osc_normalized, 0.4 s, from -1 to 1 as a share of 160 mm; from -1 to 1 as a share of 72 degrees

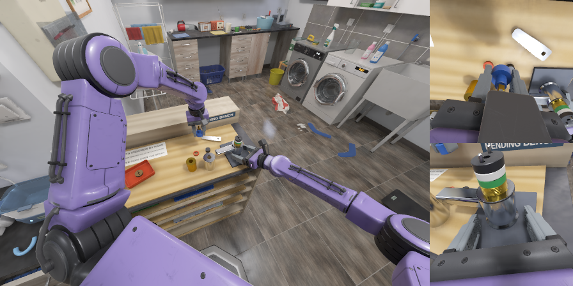R 580 117 41, 33 86 -39, 94 -35 0, 78. L 543 326 121, 0 0 -100, 64 -77 0, 35. Base. Head 26 48. Camera 116 33 611, 60 29 -74, 44 -90 0

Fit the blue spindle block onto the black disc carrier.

[0.000, 0.000, 0.000, 0.000, 0.000, 0.000, -0.66, 0.136, -0.526, 0.196, 0.001, 0.003, 0.109, 0.41, 0.000, 0.000, 0.000, 0.000, 0.000]
